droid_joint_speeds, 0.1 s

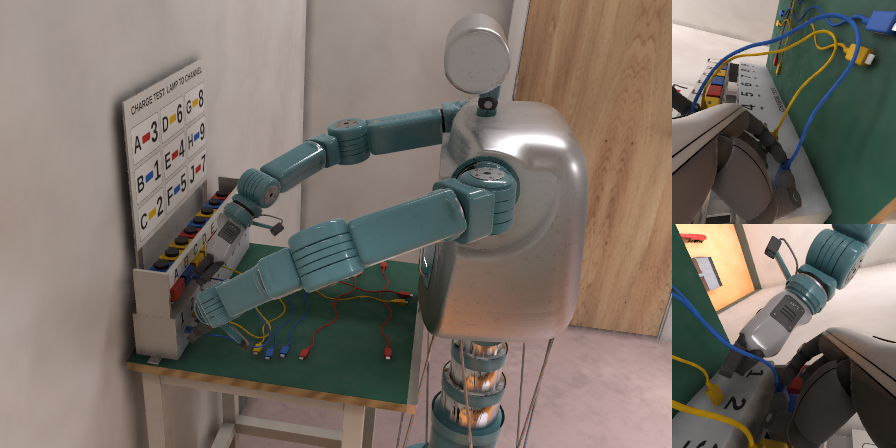R joints 85 -6 -93 56 72 -32 -35, 595 167 147, 56 5 -83, -3 100 4, 4, tips 18 33 106, 20 59 108, 6 45 62. L joints 93 43 -127 78 8 16 31, 591 218 49, 56 -6 -82, -3 99 -10, 4, tips 15 -34 107, 18 -59 107, 7 -45 62. Torso joints 317. Base. Camera 155 1277 847, 13 -89 -43, -98 -17 5

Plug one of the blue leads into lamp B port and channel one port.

[-0.01, -0.03, 0.02, -0.08, 0.06, 0.00, -0.10, 1.00, 0.000, 0.000, 0.000, 0.000, 0.000, 0.000, 0.000, 0.000, 0.000, 0.00, -0.03, -0.01, -0.04, 0.00, 0.02, 0.02, 1.00, 0.000, 0.000, 0.000, 0.000, 0.000, 0.000, 0.000, 0.000, 0.000, 0.000, 0.000, 0.000, 0.00]
